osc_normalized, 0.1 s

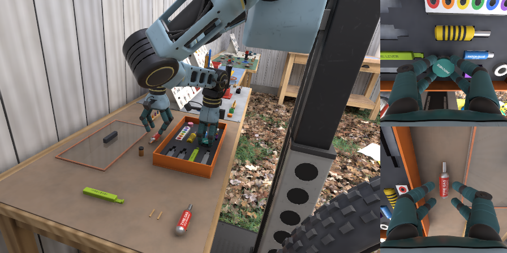R 388 12 49, 0 0 -100, 100 5 0, 31, tips 19 -23 131, 19 23 131, -19 23 131, -19 -23 131. L 200 -13 34, 0 -1 -100, 7 -100 1, 22, tips 19 19 131, 19 -20 131, -19 -21 131, -19 21 131. Base. Camera 36 707 422, 28 -86 -42, -94 -34 8

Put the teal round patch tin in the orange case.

[0.000, 0.001, -0.011, 0.000, 0.000, 0.000, 0.45, 0.000, 0.000, 0.000, 0.000, 0.000, 0.000, 0.000, 0.000, 0.000, 0.000, 0.000, 0.000, 0.000, 0.000, 0.000, 0.000, 0.000, 0.000, 0.87, 0.001, 0.011, 0.004, 0.000, -0.022, 0.008, 0.000, -0.020, 0.005, 0.000, 0.014, 0.005, 0.000, 0.000, 0.000]
